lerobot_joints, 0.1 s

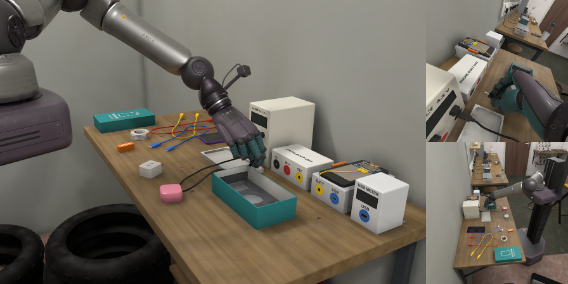R joints -40 79 -60 103 46 25 87, 527 -171 53, 34 -11 -93, -31 -95 0, 6, tips 15 37 124, 23 58 125, 7 58 125, -10 42 56, -22 42 51. Torso joints 792. Base. Camera -146 -692 408, 67 65 -35, 70 -72 0
{"j1.pos": -39.7, "j2.pos": 79.1, "j3.pos": -60.2, "j4.pos": 103.3, "j5.pos": 46.1, "j6.pos": 24.5, "j7.pos": 86.6, "grip.pos": 7, "thumb_x.pos": 15.0, "thumb_y.pos": 36.6, "thumb_z.pos": 124.1, "index_x.pos": 23.2, "index_y.pos": 57.9, "index_z.pos": 125.4, "middle_x.pos": 6.9, "middle_y.pos": 58.2, "middle_z.pos": 125.0, "ring_x.pos": -9.8, "ring_y.pos": 42.4, "ring_z.pos": 56.1, "little_x.pos": -22.0, "little_y.pos": 41.9, "little_z.pos": 51.1, "t1.pos": 791.7, "forward.pos": 0.0, "left.pos": 0.0, "turn_left.pos": 0.0}

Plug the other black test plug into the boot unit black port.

{"j1.pos": -38.3, "j2.pos": 79.4, "j3.pos": -60.4, "j4.pos": 100.8, "j5.pos": 44.8, "j6.pos": 27.8, "j7.pos": 86.1, "grip.pos": 0, "thumb_x.pos": 17.8, "thumb_y.pos": 58.2, "thumb_z.pos": 115.2, "index_x.pos": 21.8, "index_y.pos": 47.1, "index_z.pos": 121.8, "middle_x.pos": 5.8, "middle_y.pos": 47.3, "middle_z.pos": 120.1, "ring_x.pos": -9.9, "ring_y.pos": 42.5, "ring_z.pos": 56.0, "little_x.pos": -21.3, "little_y.pos": 41.2, "little_z.pos": 51.7, "t1.pos": 791.7, "forward.pos": 0.0, "left.pos": 0.0, "turn_left.pos": 0.0}
